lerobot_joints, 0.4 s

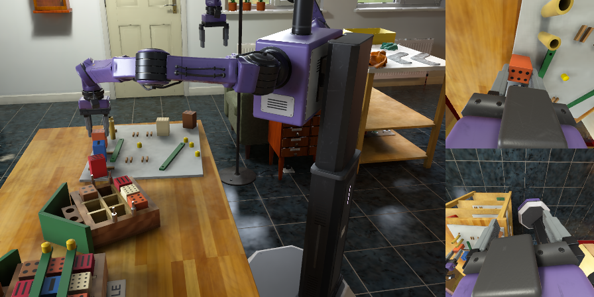R joints 144 36 41 88 100 101 -142, 529 -245 278, 0 0 -100, -62 -79 0, 94. L joints 101 46 64 66 -48 -91 -7, 611 370 66, 0 0 -100, -77 -63 0, 44. Torso joints 740. Base. Camera -406 1239 596, 47 -78 -42, -86 -52 0
{"right_j1.pos": 144.2, "right_j2.pos": 36.0, "right_j3.pos": 41.4, "right_j4.pos": 88.3, "right_j5.pos": 100.4, "right_j6.pos": 101.2, "right_j7.pos": -141.8, "right_grip.pos": 100, "left_j1.pos": 100.8, "left_j2.pos": 46.0, "left_j3.pos": 64.0, "left_j4.pos": 65.9, "left_j5.pos": -48.2, "left_j6.pos": -91.4, "left_j7.pos": -7.0, "left_grip.pos": 47, "t1.pos": 739.8, "forward.pos": 0.0, "left.pos": 0.0, "turn_left.pos": 0.0}

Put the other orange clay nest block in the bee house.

{"right_j1.pos": 144.4, "right_j2.pos": 36.0, "right_j3.pos": 41.4, "right_j4.pos": 88.5, "right_j5.pos": 100.3, "right_j6.pos": 101.3, "right_j7.pos": -141.8, "right_grip.pos": 100, "left_j1.pos": 105.2, "left_j2.pos": 47.6, "left_j3.pos": 64.7, "left_j4.pos": 67.7, "left_j5.pos": -45.5, "left_j6.pos": -97.3, "left_j7.pos": -5.8, "left_grip.pos": 42, "t1.pos": 739.4, "forward.pos": 0.0, "left.pos": 0.0, "turn_left.pos": 0.0}
